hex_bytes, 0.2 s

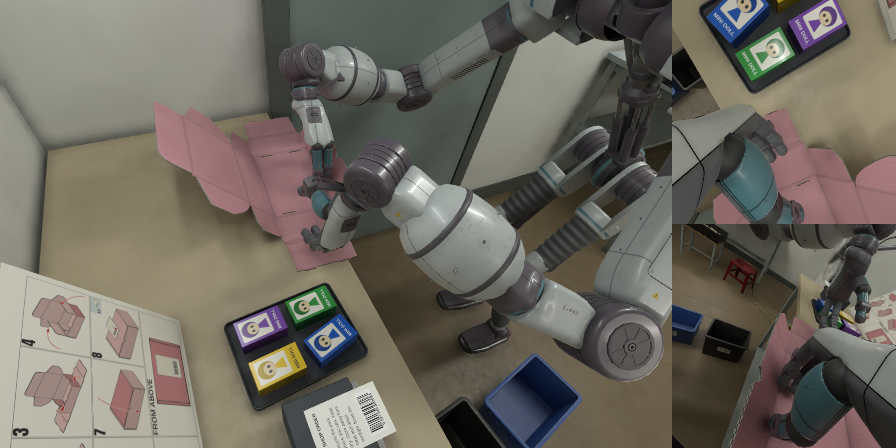R -4 643 766, 0 100 -2, 23 -2 -97, 40, tips 21 28 153, 30 88 155, 6 88 154. L -20 578 539, -50 47 73, -17 -88 44, 70, tips 21 -13 153, 30 -103 154, 6 -103 154. Base. Camera 1474, 5 75 66, 100 -7 0

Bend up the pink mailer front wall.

7BD8067EC800800800AA88008008008008008008008008007FD8018097EE80C80069E800800800800800800800800800800800800
